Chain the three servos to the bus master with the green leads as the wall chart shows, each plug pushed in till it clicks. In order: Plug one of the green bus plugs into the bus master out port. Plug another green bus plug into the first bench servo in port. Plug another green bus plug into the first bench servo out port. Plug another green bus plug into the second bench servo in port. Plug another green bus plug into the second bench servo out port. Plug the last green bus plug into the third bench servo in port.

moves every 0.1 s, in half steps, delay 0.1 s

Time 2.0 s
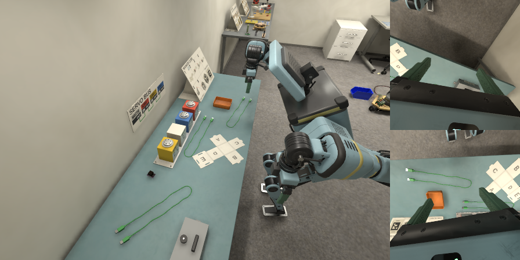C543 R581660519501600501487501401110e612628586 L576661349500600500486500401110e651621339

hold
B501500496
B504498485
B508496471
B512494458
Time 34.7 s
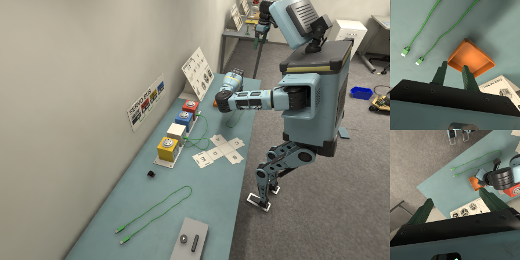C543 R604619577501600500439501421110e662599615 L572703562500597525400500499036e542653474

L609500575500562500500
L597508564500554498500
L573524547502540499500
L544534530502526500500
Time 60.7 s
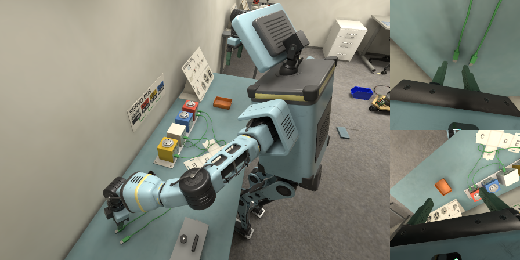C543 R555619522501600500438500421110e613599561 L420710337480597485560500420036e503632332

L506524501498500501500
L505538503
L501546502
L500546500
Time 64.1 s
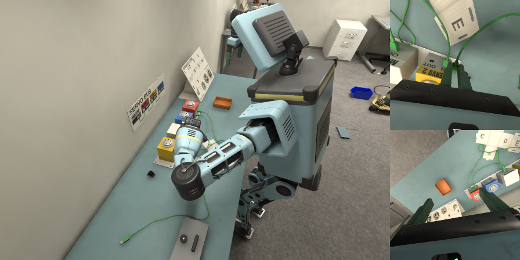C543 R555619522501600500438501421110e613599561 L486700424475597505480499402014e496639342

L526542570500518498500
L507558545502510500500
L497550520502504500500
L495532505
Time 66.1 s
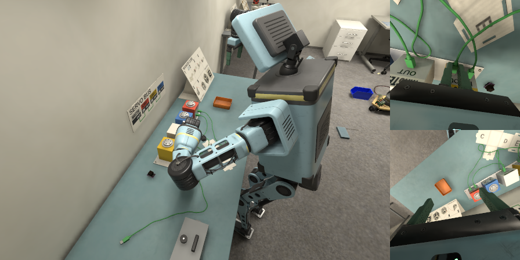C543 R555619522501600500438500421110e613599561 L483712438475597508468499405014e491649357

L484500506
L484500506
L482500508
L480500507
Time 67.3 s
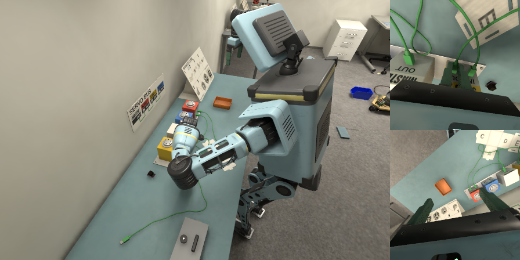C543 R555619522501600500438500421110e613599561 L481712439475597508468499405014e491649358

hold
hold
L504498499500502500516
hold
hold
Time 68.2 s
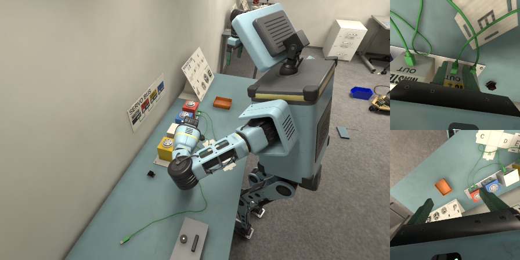C543 R555619522501600500438500421110e613599561 L482711439474596508467499406036e491649358

L510458486
L498462468500492500500e503468470
L478480441500484500500
L458494411500478500500
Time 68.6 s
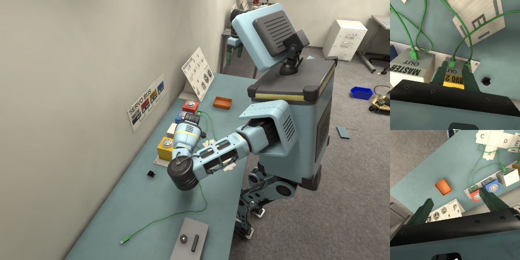C543 R556619522501600500438500421110e613599561 L482703433475596507472500404036e492643350

L445500389500474500500
L440498378500470500500
L440498378500468500500
L440500378500468500500
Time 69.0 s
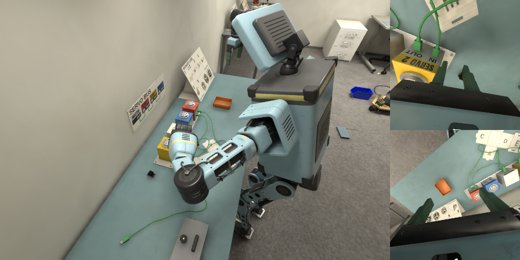C543 R555619522501600500438500421110e613599561 L472703412474596503489500401036e500635336

L440500378500470500500
L441498376498470500500
L441498376498468500500
L441498376500468500500
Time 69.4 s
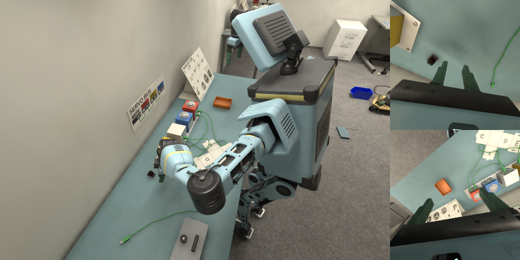C543 R555619522501600500438500421110e613599561 L459703385475597496513500401036e510624324

L441500376500468500500e526486480
L442500378500468500500
L440498378500470502500
L443500376498470501500
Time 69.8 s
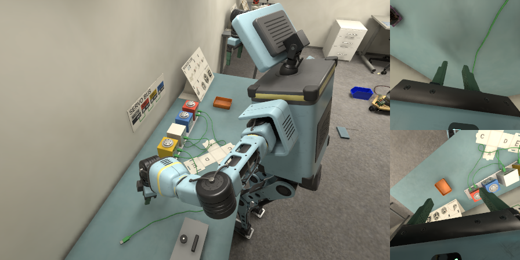C543 R555619522501600500438500421110e613599561 L445703357476597491537500407036e515620320

L445502383500470500500
L453512401500474500500
L465528427500480500500
L478534455498488500500
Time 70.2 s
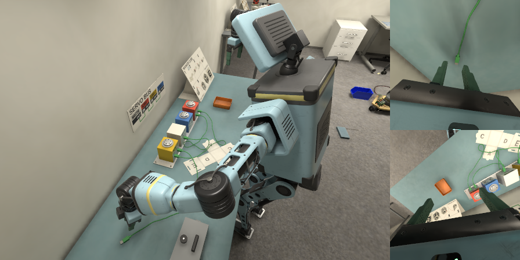C543 R555619522500600500438500421110e613599561 L433704332479597486557500418036e514621321

L490528481
L499518498500500502500
hold
hold
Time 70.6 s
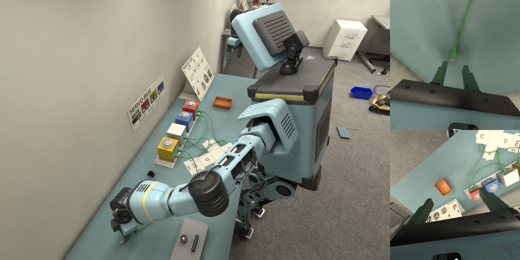C543 R555619522501600500438500421110e613599561 L430710326480597484561500421036e511625324

hold
hold
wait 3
L500504502
L497510505
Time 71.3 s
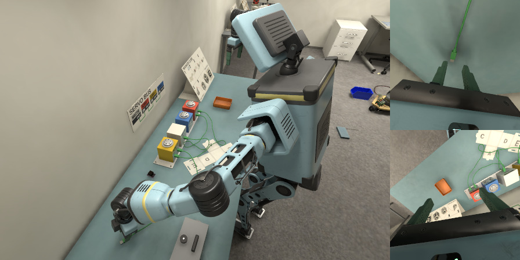C543 R555619522501600500438500421110e613599561 L430710326480597484561500421036e511625324

L496524507500502500500
L496538507
L499548504
L500548502
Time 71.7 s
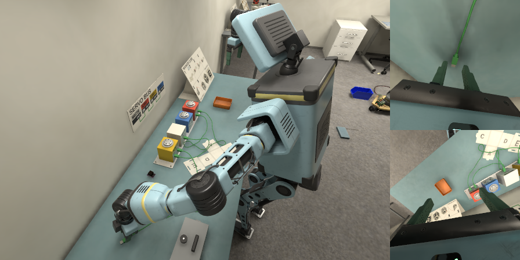C543 R555619522501600500438500421110e613599561 L430717327480597485560500420036e509627325

L500534500
L500518500
L500506500
hold
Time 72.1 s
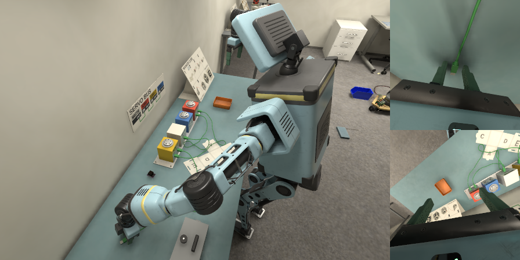C543 R555619522501600500438500421110e613599561 L430723327479597484561500420036e507630328

hold
L500500500500500500464
hold
hold
hold
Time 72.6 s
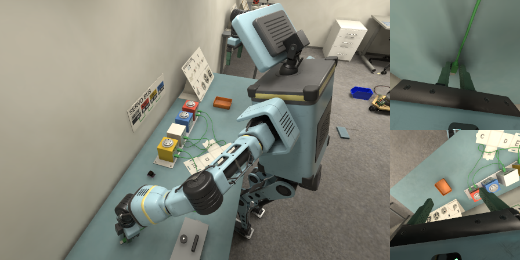C543 R555619522501600500438500421110e613599561 L430723327479597484561500420015e507630328

hold
hold
L500492500
L500480500
L500452500
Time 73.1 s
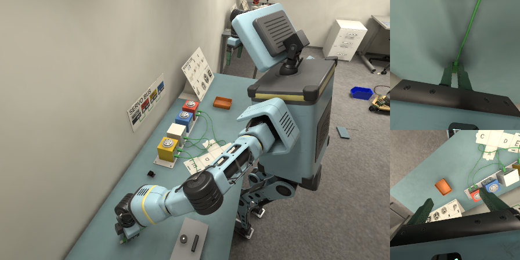C543 R555619522501600500438500421110e613599561 L430722327479597484561500420014e507630327

L500424500
L500398500
L501386504
L507384512500502498500
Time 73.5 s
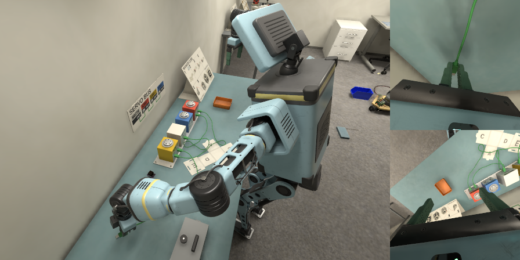C543 R555619522501600500438501421110e613599561 L430700327479597484561500420014e513622322

L517390529500506498500e528476480
L533414558500510500500e532482479
L547442584500514500500
L558470603500518498500
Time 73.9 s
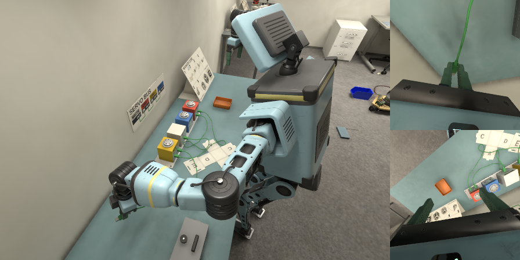C543 R555619522501600500438501421110e613599561 L435682337478596485556500417014e518618319

L564490613500520498500
L565502618500522498500
L568504616500522498500
L567504618502520499500
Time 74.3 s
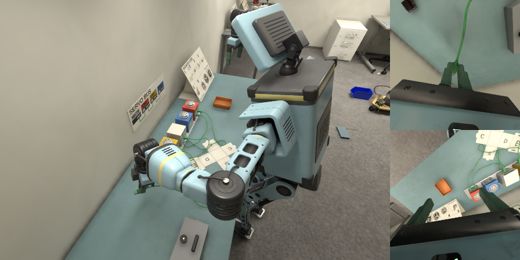C543 R555619522501600500438501421110e613599561 L451679364476596489540499408014e520616318

L567504618502520499500
L565504618500520498500
L565504619500520498500
L563502619500520500500
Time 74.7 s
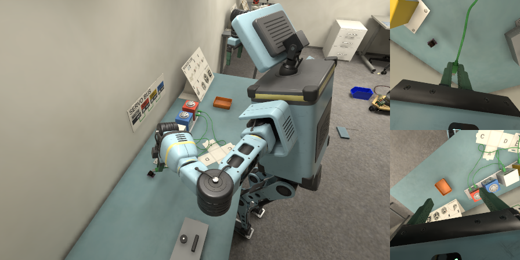C543 R556619522501600500438501421110e613599561 L464679387475597492528499404014e514619321

L561502618500522500500
L558502620502522499500e432552580
L558500620502520499500e432548596
L556500621500520500500e434548613
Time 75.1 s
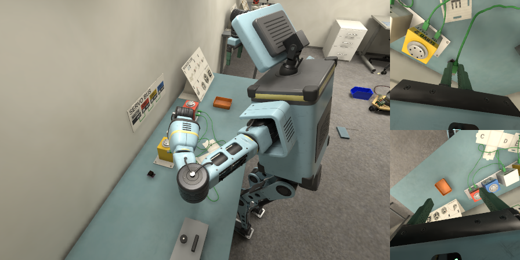C543 R555619522501600500438501421110e613599561 L477679413474597497512500401014e500631335

L554502621500520500500e442546624
L552500622500520498500e452532632
L551502624500522498500e460510632
L551504624502522500500e471488631
